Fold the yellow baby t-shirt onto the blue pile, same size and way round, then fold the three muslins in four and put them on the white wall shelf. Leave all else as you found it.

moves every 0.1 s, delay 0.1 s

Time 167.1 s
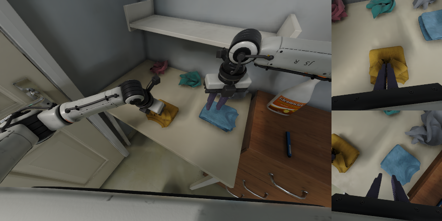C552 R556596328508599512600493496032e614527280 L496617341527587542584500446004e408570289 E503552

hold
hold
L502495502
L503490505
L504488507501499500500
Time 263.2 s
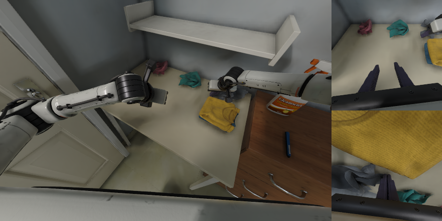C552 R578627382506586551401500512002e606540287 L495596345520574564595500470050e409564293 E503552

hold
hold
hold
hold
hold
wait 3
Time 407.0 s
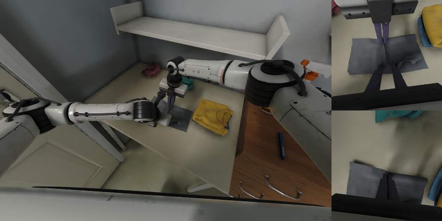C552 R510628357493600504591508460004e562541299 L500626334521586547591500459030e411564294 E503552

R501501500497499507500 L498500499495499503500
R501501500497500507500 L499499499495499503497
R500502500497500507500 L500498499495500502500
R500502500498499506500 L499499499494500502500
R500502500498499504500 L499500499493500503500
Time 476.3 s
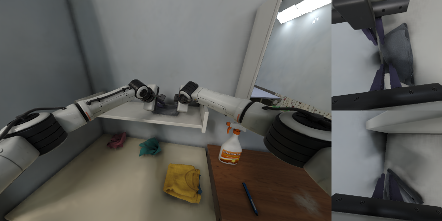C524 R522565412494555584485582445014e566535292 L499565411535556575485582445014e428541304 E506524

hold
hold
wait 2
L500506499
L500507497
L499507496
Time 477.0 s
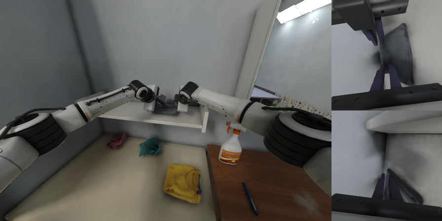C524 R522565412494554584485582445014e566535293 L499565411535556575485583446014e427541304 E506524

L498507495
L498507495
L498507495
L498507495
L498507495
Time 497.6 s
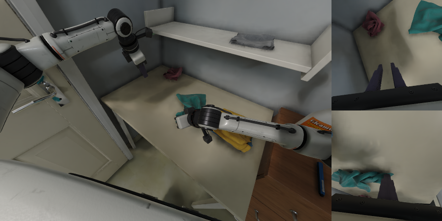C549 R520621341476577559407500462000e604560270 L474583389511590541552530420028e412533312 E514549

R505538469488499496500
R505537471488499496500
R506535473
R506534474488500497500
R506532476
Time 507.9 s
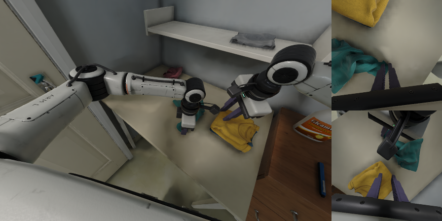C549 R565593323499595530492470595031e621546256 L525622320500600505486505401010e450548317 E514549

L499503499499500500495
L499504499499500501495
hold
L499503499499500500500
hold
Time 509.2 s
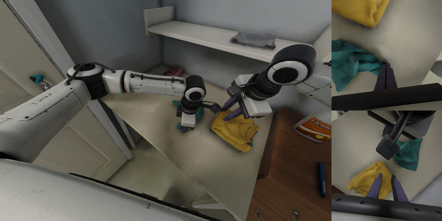C549 R565593323499596530492470595031e621546256 L525619320501600506485506401001e449546317 E514549

L501478505504501500500
L501477507504502499500
L500477509505502499500
L498476513506502499500
L498475516506502499500
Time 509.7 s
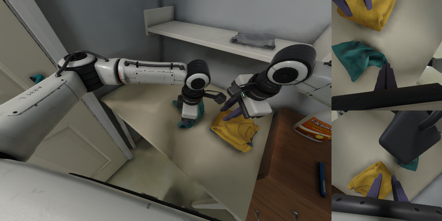C549 R565593323499595530492470595031e621546256 L525608323502599512482513402001e448540317 E514549

L498474518506502499500
L496473520507502499500e491483500
L495472522507503499500e490481499
L495470521508503498500
L494469520508503498500
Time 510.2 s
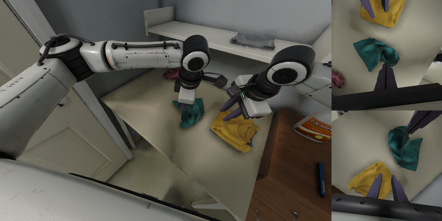C549 R565593323499595530492470595031e622546256 L524591334506596526478527406001e445530317 E514549

L493466519508504498500
L493466518509505498500
L493465517509505497500
L492465517509505497500
L492465516509505497500
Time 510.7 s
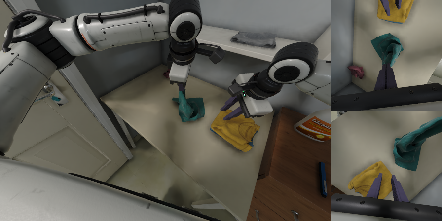C549 R565592323499595530492470595031e621546256 L520574344512591539473541413001e437522316 E514549

L492465516509505497500
L492465515509505497500e483488495
L492466514508505497500e482487494
L491467512508504497500
L491469511507504497500
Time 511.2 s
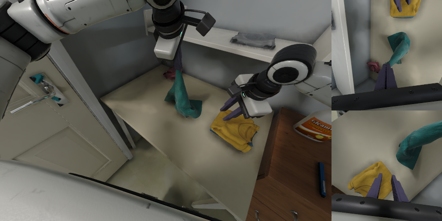C549 R565593323499595530492470595031e621546256 L515553353523582553467558425001e427517313 E514549

L492470510506504497500
L492471510506504497500
L492472509506504496500
L492474508506503497500
L493475508505503497500
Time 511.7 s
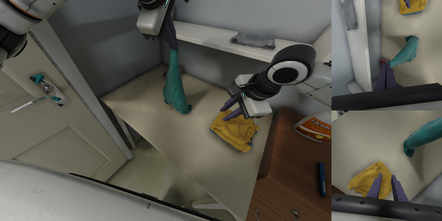C549 R565593323499595530492470595031e621546256 L510536359532573560466568435001e419514310 E514549

L495476507505503497500
L494477507505503498500
L494478506505503498500
L495479505504502497500
L495481505504502498500
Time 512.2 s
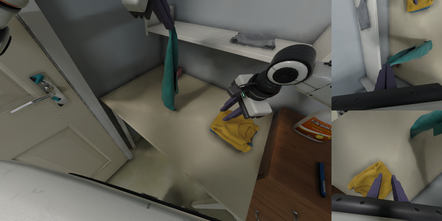C549 R565593323499595530492470595031e621546256 L507523363539565565466576444001e414513308 E514549

L497489504
hold
L500500500
hold
L500500500500500499500
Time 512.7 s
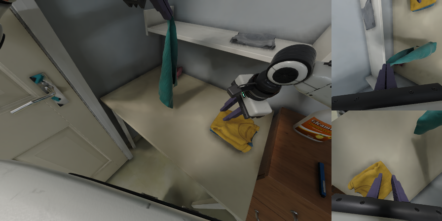C549 R565593323499595530492470595031e621546256 L506518364542563566466578447001e413512307 E514549

L500500500
hold
hold
hold
hold
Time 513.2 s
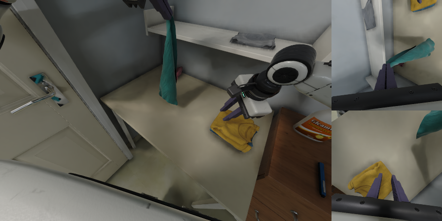C549 R565593323499595530492470595031e621546256 L505518364542562566467578447001e413513307 E514549

hold
hold
hold
hold
hold
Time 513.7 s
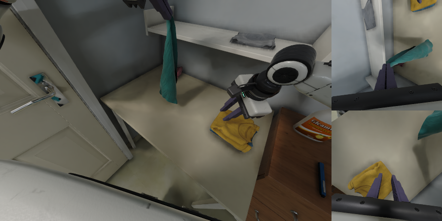C549 R565593323499595530492470595031e621546256 L505518364542562566467578447001e413513307 E514549

hold
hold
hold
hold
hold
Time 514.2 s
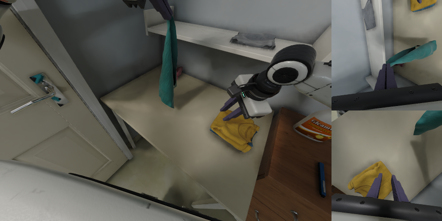C549 R565593323499595530492470595031e621546256 L505518364542562566467578447001e413513307 E514549

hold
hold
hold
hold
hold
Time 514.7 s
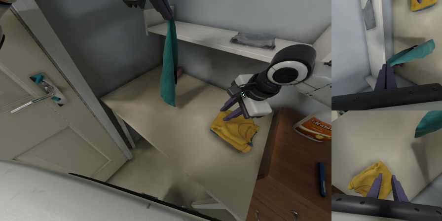C549 R565593323499595530492470595031e621546256 L505518364542562566467578447001e413513307 E514549

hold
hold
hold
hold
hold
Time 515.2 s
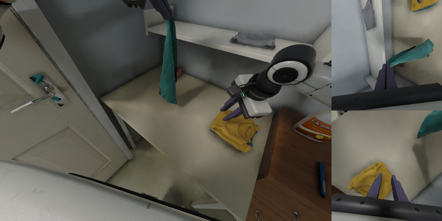C549 R565593323499595530492470595031e621546256 L505518364542562566467578447001e413513307 E514549

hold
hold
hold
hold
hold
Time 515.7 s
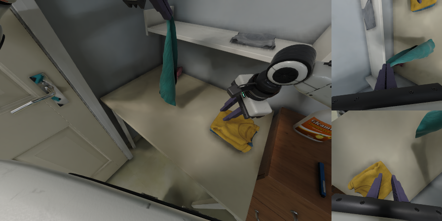C549 R565593323499595530492470595031e621546256 L505518364542562566467578447001e413513307 E514549

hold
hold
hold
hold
R499500500501500500500
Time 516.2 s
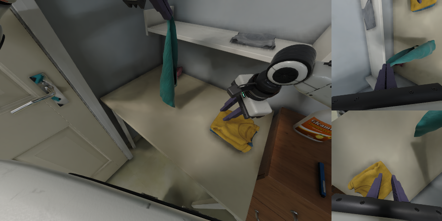C549 R565593323499595530492470595031e621546256 L505518364542562566467578447001e413513307 E514549

R497498502503502503500
R494497503505504506500
R492496503506505507500
R492496504506506507500
R492496504507506508500
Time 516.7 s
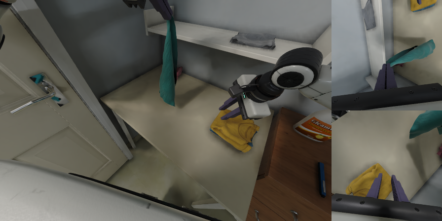C549 R563592324494593536500464593031e623548253 L505518364542562566467578447001e413513307 E514549

R491495504507506508500
R490495504507506509500
R490495506508507509500
R489495506509507509500
R488494506510507510503
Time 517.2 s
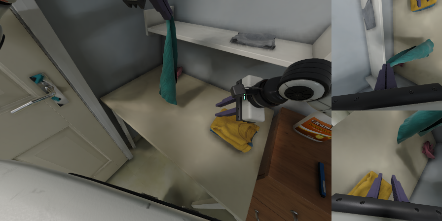C549 R558589327485585550518453586031e625551249 L505518364542562566467578447001e413513307 E514549

R489494507510508511500
R488494507510509512500
R487494507509508512500
R486494508508507513500
R485494507506506516500
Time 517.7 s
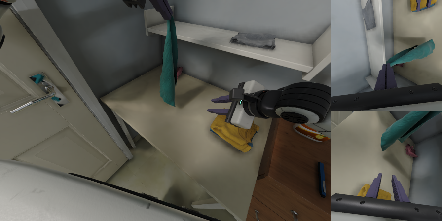C549 R551586331478570568541444572034e626557244 L505518364542562566467578447001e413513307 E514549

R485495506504504518500
R485495507503503518500
R485495507503503518500
R485494507503503518500
R485494507503503517500
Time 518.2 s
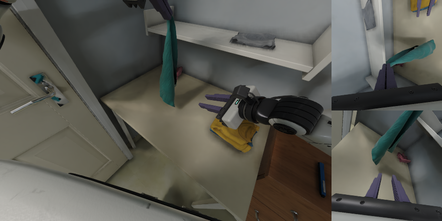C549 R543583335463555575564457563034e625565240 L505518364542562566467578447001e413513307 E514549

R485495507503502516500
R486496507503502516500
R488496507503503515500
R489495506502503514500
R489496506502502513500
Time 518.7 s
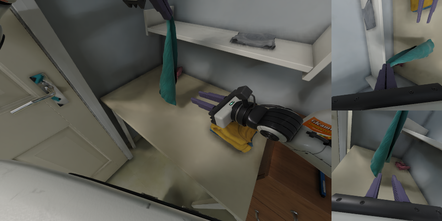C549 R535580339453537580578476557034e621575237 L505518364542562566467578447001e413513307 E514549

R489496506502502512500
R490497506502502511500
R491497505502502511500
R491498505502502510500
R493498505502502509500
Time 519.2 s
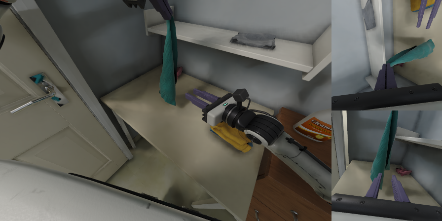C549 R530578342449524582584491554034e615585236 L505518364542562566467578447001e413513307 E514549

R495498503501501506500
hold
hold
hold
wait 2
R499495503501497500500
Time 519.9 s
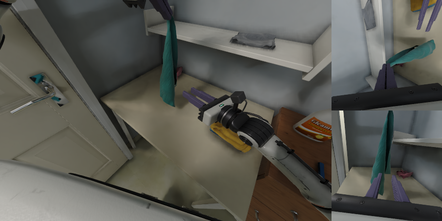C549 R527577343448517584585500552034e611589235 L505518364542562566467578447001e413513307 E514549

R498489506501494501497
R498486509501492501500
R497484509501491501500
R497482510501490501500e520456520
R496481510501489501494e520446522 Le499496498
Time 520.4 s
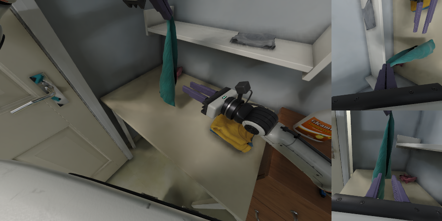C549 R526571347439515578579500562031e617579241 L505518364542562566467578447001e413513307 E514549

R497483509501490501500e516444519
R501486510500493500500e506465514
R502487510500494500497e495502507
R497485507501492501500e488519507
R497484507501490501500e486516510
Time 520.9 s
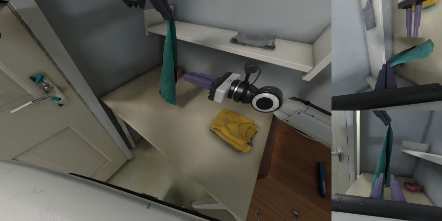C549 R525562353427513567568500573022e622561250 L505518364542562566467578447001e412512307 E514549

R497484507501491501500
R498487506501493501500
R499493503501496501500
R499497501501499501497
R500500500500500500500
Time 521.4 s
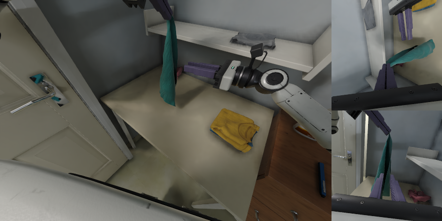C549 R524555356418510556556500583022e616566255 L505518364542562566467578447001e412512307 E514549

R500500500
hold
hold
hold
hold
R499496504
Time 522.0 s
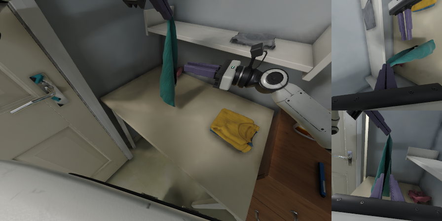C549 R524555356418510556556500583019e615566255 L505518364542562566467578447001e412512307 E514549

R497493508
R493495509
R491500508
R489501507
R489501507
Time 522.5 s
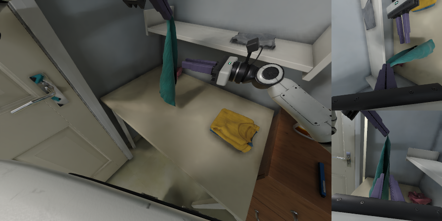C549 R521553360418510556556500583019e613565259 L505518364542562566467578447001e412512307 E514549

R490501507
R491501507
R491501507
R491501506
R492502505
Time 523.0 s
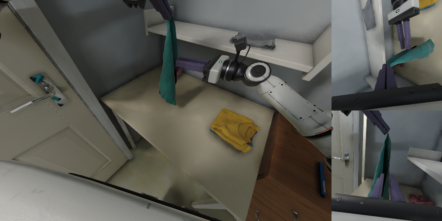C549 R515554364418510556556500583019e608565263 L505518364542562566467578447001e412512307 E514549

R493501505
R494500504
R495500503
R497501503
R498501502
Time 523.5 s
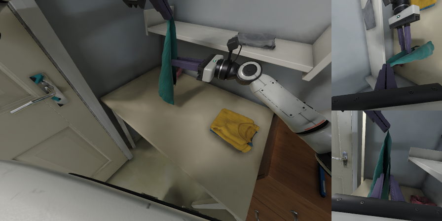C549 R512554366418510556556500583019e605565266 L505518364542562566467578447001e412512307 E514549

R498500501
Re502496500
hold
hold
hold
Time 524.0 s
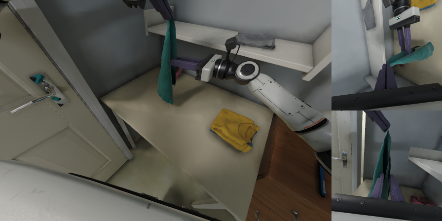C549 R511554367418510556556500583019e605564266 L505518364542562566467578447001e412512307 E514549

hold
hold
hold
hold
hold
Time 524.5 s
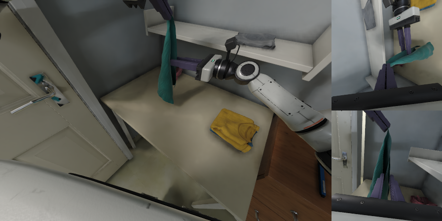C549 R511554367418510556556500583019e605565266 L505518364542562566467578447001e412512307 E514549

hold
hold
hold
hold
hold
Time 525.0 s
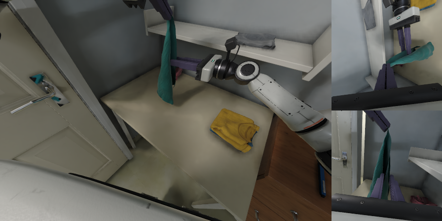C549 R511554367418510556556500583019e605565266 L505518364542562566467578447001e412512307 E514549

hold
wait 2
R500500500500500500497
hold
hold
R500500500500500500497
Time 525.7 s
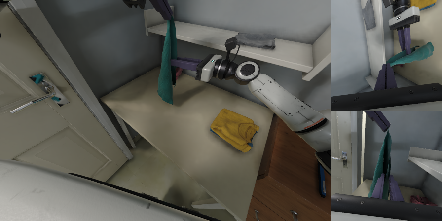C549 R511554367418510556556500583016e605565266 L505518364542562566467578447001e412512307 E514549

hold
R500500500500500500497
hold
R500500500500500500497
hold
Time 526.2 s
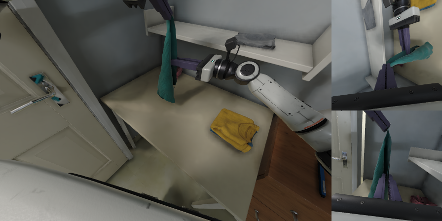C549 R511554367418510556556500583004e605565266 L505518364542562566467578447001e412512307 E514549

R500500500500500500497
hold
hold
hold
hold
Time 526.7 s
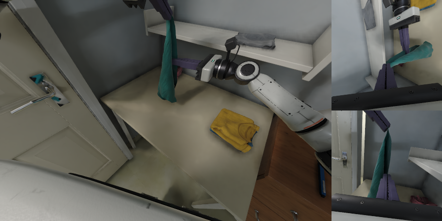C549 R511554367418510556556500583002e605565266 L505518364542562566467578447001e412512307 E514549

R500500500500500500509
hold
hold
hold
R500500500500500500509
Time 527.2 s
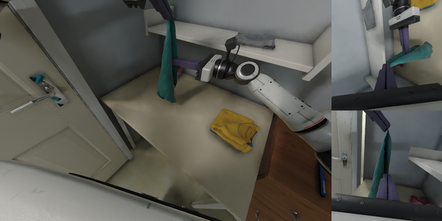C549 R511554367418510556556500583002e605565266 L505518364542562566467578447001e412512307 E514549

hold
hold
hold
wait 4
R500501500
R500502500
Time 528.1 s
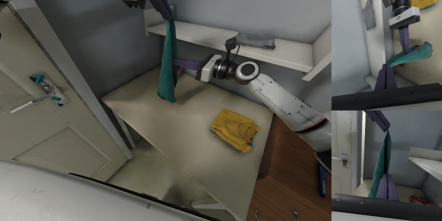C549 R511554367418510556556500583002e605565266 L505518364542562566467578447001e412512307 E514549

R500503500
R500504500
R500504500
R500504500499500500500
R500505500
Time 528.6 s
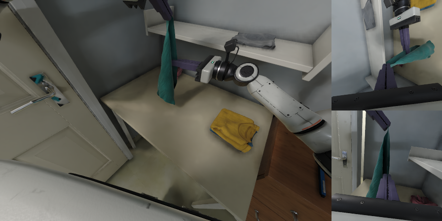C549 R511556367418510556556500583002e604566266 L505518364542563566467578447001e412512307 E514549

R500506500
R501505500
R501504500
hold
hold
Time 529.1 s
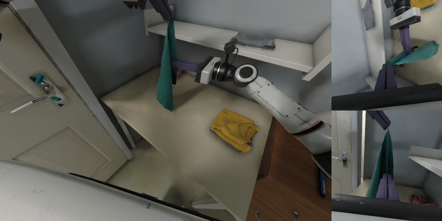C549 R511557367418510556556500583002e604566266 L506518364542563566466578447001e413512307 E514549

hold
hold
hold
hold
hold
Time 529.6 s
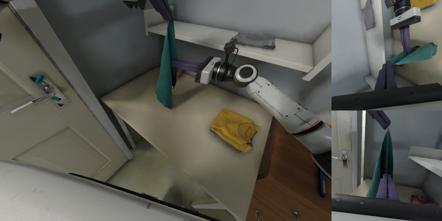C549 R511557367418510556556500583002e604566266 L506518364542563566466578447001e413512307 E514549

hold
hold
hold
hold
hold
